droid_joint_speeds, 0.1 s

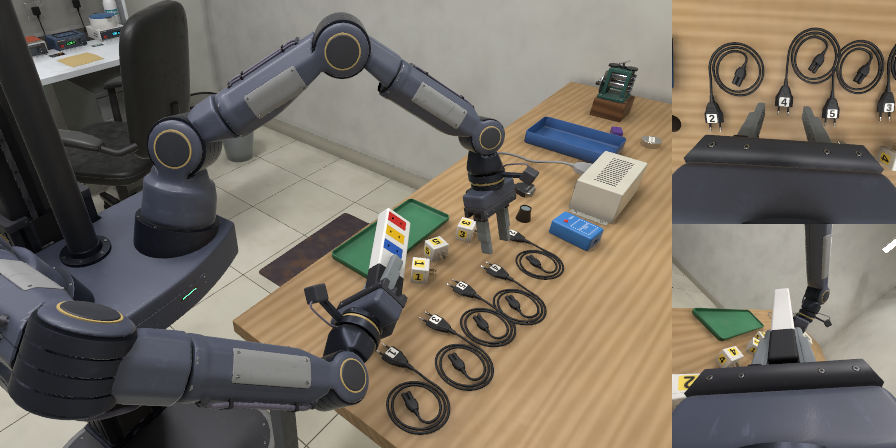R joints -1 82 30 69 56 57 -2, 490 226 172, -22 97 7, 66 10 74, 28. L joints 27 48 -17 63 16 46 120, 577 523 76, 33 -7 -94, -21 -98 0, 54. Torso joints 512. Camera 778 -319 701, -47 66 -58, 82 58 -1

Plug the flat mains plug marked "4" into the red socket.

[0.00, 0.00, 0.00, 0.00, 0.00, 0.00, 0.00, 1.00, 0.00, 0.02, 0.00, -0.01, 0.01, -0.01, 0.00, 0.51, 0.000]
